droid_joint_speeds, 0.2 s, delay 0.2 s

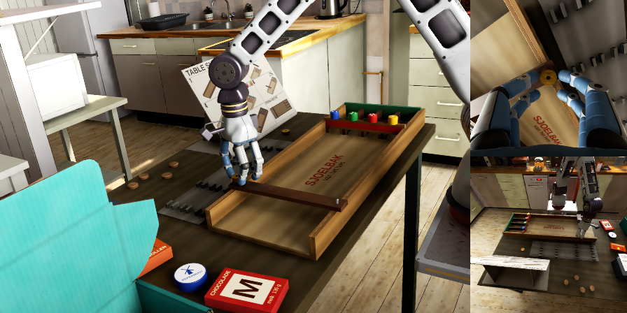R joints -19 26 105 0 49 46, 800 174 84, 0 0 -100, 89 -45 0, 31, tips 19 -23 147, 18 23 146, -18 22 146, -18 -23 147. Torso joints 362. Base. Camera 227 961 543, 55 -74 -39, -82 -55 -12

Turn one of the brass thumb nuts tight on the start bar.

[0.00, 0.07, -0.12, -0.01, 0.04, -2.16, 0.76, 0.000, 0.000, 0.000, 0.000, 0.000, 0.000, 0.000, 0.000, 0.000, 0.000, 0.000, 0.000, 0.000, 0.000, 0.000, 0.00]
